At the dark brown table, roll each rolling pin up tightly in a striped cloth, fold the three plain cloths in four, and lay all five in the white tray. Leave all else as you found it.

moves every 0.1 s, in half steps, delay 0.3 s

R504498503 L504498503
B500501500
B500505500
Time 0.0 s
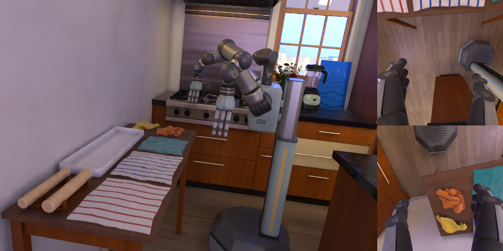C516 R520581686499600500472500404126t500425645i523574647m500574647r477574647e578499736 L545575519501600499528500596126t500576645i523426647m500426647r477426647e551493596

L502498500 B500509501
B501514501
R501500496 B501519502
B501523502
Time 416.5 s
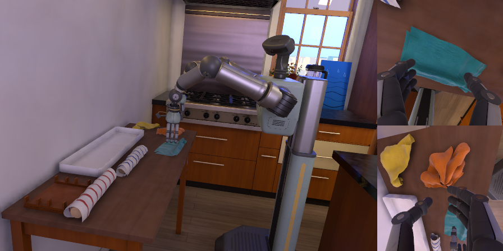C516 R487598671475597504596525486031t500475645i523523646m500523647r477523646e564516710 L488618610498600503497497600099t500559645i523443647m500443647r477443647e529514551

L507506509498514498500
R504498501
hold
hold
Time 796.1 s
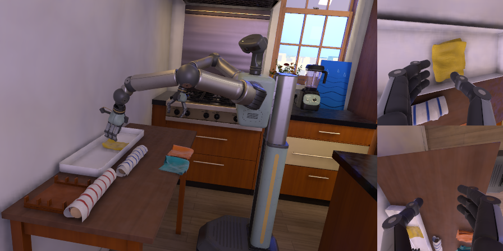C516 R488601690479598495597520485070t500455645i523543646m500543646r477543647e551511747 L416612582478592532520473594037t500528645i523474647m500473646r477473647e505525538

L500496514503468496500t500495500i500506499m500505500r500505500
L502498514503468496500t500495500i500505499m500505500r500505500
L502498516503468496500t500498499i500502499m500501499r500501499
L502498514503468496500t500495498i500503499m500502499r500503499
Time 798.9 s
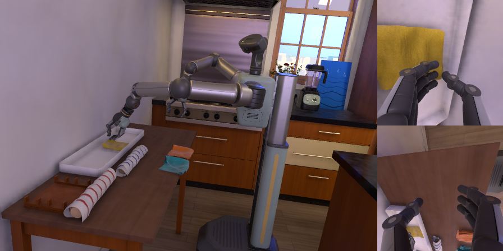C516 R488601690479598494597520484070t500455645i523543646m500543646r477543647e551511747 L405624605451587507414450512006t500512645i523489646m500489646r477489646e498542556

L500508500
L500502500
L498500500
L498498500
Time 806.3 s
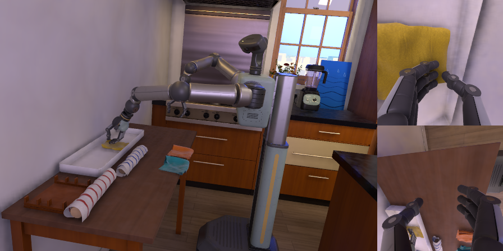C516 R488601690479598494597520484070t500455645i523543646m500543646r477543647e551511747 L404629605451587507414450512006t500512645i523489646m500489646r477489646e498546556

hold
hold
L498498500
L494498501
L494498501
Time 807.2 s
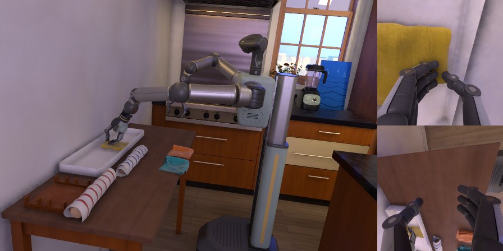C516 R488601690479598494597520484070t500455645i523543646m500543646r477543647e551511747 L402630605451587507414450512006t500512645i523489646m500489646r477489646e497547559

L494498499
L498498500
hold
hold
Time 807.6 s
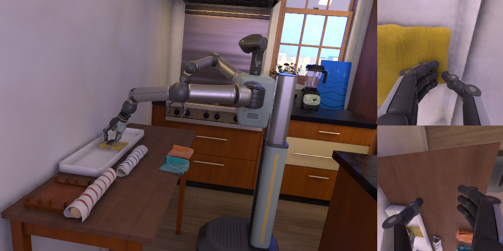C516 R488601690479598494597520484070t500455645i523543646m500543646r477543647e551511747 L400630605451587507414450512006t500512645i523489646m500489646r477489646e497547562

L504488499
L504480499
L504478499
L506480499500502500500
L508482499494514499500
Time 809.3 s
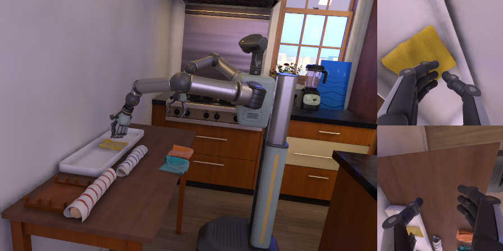C516 R488601690479598494597520484070t500455645i523543646m500543646r477543647e551511747 L410621606460591507434466567006t500512645i523489646m500489646r477489646e498534559

L518500504490528497500
L516498504490528499500
L517498506490528499500
L517502508490528499500
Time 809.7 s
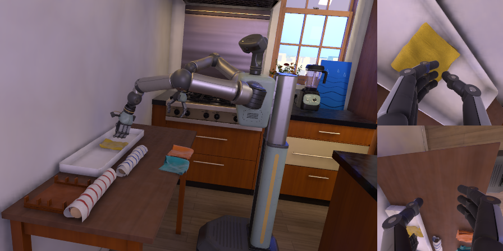C516 R488601690479598494597520484070t500455645i523543646m500543646r477543647e551511747 L414621607464593505450476583006t500512645i523489646m500489646r477489646e498531560

L517504508490526497500
L515502508490526497500
L513502508490528499500
L513504508490528499500
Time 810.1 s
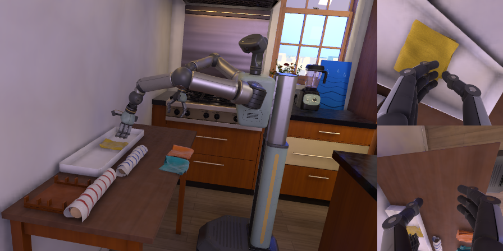C516 R488601690479598494597520484070t500455645i523543646m500543646r477543647e551511747 L418622608466594506469483593006t500512645i523489646m500489646r477489646e499530561

L513504508490528497500
L511504506490528497500
L510504503490526499500e496514514
L508506501490526499500e496514514
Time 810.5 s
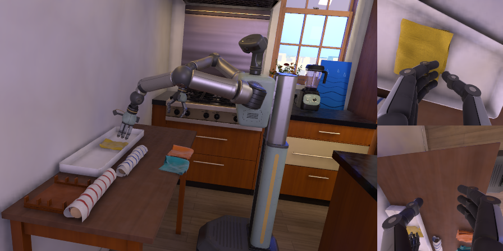C516 R488601690479598494597520484070t500455645i523543646m500543646r477543647e551511747 L420623610469595505489491599006t500512645i523489646m500489646r477489646e499528564

L506508501490526497500
L504510501494516499500
L502514500
L502518498
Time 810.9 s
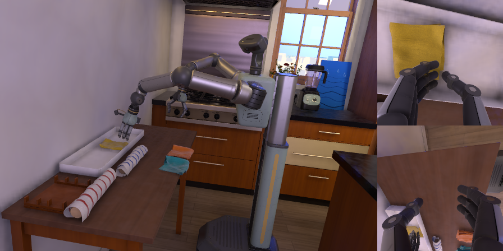C516 R488601690479598494597520484070t500455645i523543646m500543646r477543647e551511747 L422624611472596504509498600006t500512645i523489646m500489646r477489646e499529566

L502518498500500500500
L502516498
L502512498
L502506498
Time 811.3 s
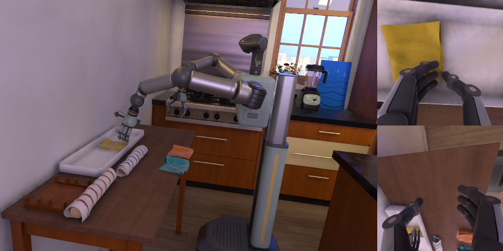C516 R488601690479598494597520484070t500455645i523543646m500543646r477543647e551511747 L422628612473596504514500599006t500512645i523489646m500489646r477489646e498531567

hold
Lr500499501
hold
hold
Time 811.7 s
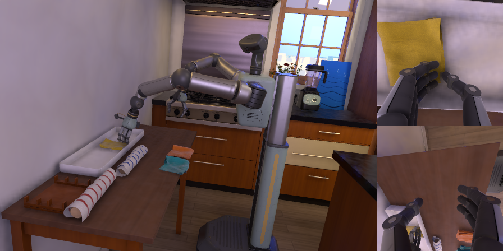C516 R488601690479598494597520484070t500455645i523543646m500543646r477543647e551511747 L421630611473596503514500599006t500512645i523489646m500489646r477490646e498532567

L502504500r500498502
L500504500
L498504502
L496504501r500497502
L496504501
L494504501
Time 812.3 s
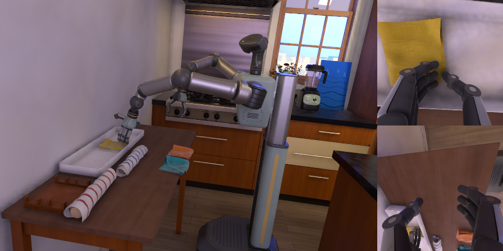C516 R488601690479598494597520484070t500455645i523543646m500543646r477543647e551511747 L421630611473596503514501599006t500512645i523489646m500489646r477491646e498532568

L494504501r500496503e497524506
L494504499r500495503
L492504497
L490504499
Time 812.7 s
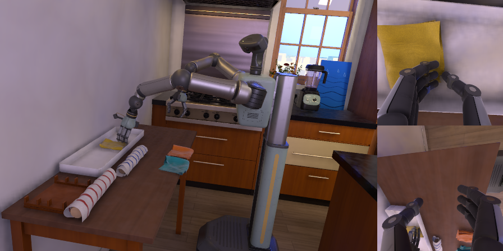C516 R488601690479598494597520484070t500455645i523543646m500543646r477543647e551511747 L420630612473596503514500599006t500512645i523489646m500489646r477490646e498534569

Lr500494502
Lr500494502
Lr500494502
Lr500494503
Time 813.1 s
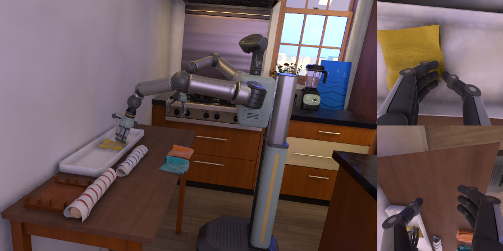C516 R488601690479598494597520484070t500455645i523543646m500543646r477543647e551511747 L418630612473596504514500599006t500512645i523489646m500489646r477491646e498536571

Lt500502500i500498500m500498500r500491503
L502498498t500506500i500495500m500495500r500486502
L502490498t500509500i500491500m500491500r500481502
L502482498t500511500i500489500m500489500r500479500
L502476500t500512500i500488500m500488500r500487499
L504470501t500513500i500488500m500488500
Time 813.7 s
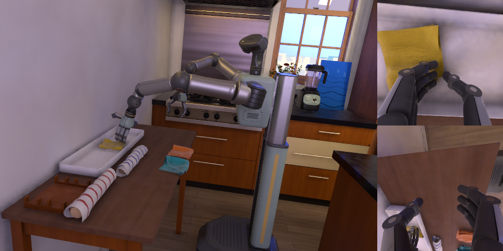C516 R488601690479598494597520484070t500455645i523543646m500543646r477543647e551511747 L418629612473596503514500599014t500517645i523485646m500485646r477480648e498535571

L506468501t500513500i500488500m500488500r500496499
L506466499t500513500i500488500m500488500r500494499
L506464499t500510500
L508468499r500496500
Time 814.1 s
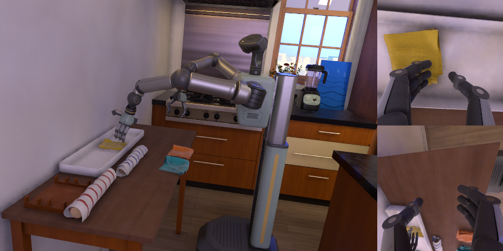C516 R488601690479598494597520484070t500455645i523543646m500543646r477543647e551511747 L418623613473596504514500599041t500530645i523471646m500471646r477467647e498532570

L508472499502498500500
L512478500504488499500
L518482500506478497500
L526484501506472497500
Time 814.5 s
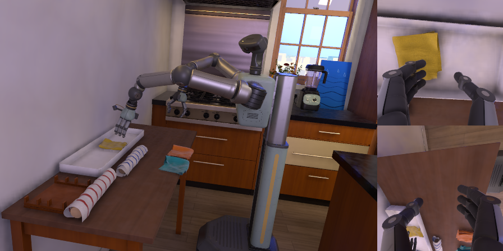C516 R488601690479598494597520484070t500455645i523543646m500543646r477543647e551511747 L419617613472596504513500599058t500539645i523463646m500463646r477462646e499527568

L534484503506470497500
L540486503508470499500
L544486504508470499500
L548488502508472497500
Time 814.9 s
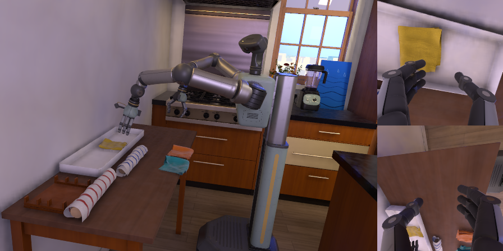C516 R488601690479598494597520484070t500455645i523543646m500543646r477543647e551511747 L424613613474596503494495600059t500539645i523463646m500463646r477462647e499526565

L550490505508472497500
L550492505508472497500
L550492505508470497500
L548494504506470497500e503492490
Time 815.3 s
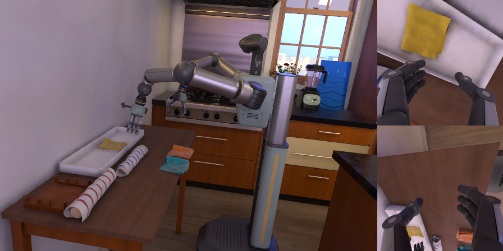C516 R488601690479598494597520484070t500455645i523543646m500543646r477543647e551511747 L434611614474597503472489595059t500540645i523463646m500463646r477462647e500524558

L546496506507472495500e504486497
L544498504508472497500e505488493
L542500504508472499500
L540500503506472499500e503496494
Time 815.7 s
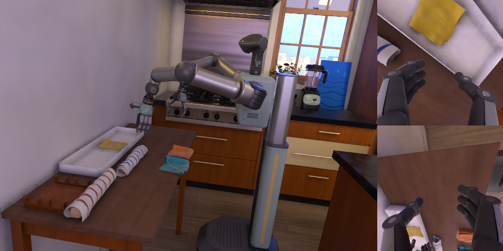C516 R488601690479598494597520484070t500455645i523543646m500543646r477543647e551511747 L444610616476597503451485586059t500540645i523463646m500463646r477462647e501522554

L540500505506472497500e504488499
L540500505508474497500e503492496
L540502503508474499500
L540502503506472499500
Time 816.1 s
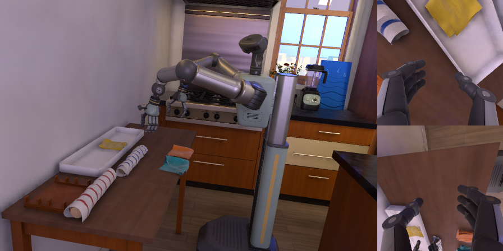C516 R488601690479598494597520484070t500455645i523543646m500543646r477543647e551511747 L453610617476597503434481572059t500540645i523463646m500463646r477462647e503520551

L540502505506472499500e502496502
L540504505506472499500e503486504
L542504506508472499500e504488503
L540504505508472499500e500500498
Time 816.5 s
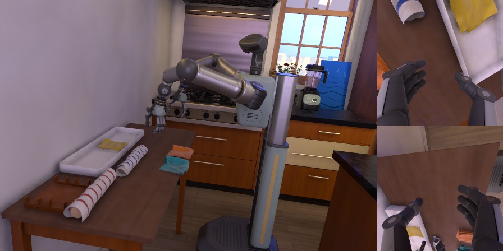C516 R488601690479598494597520484070t500455645i523543646m500543646r477543647e551511747 L461611618476597503420478556059t500540645i523463646m500463646r477462647e503519550

L540506503506474497500
L540508503506474497500
L540510505508472499500
L540510505508472499500
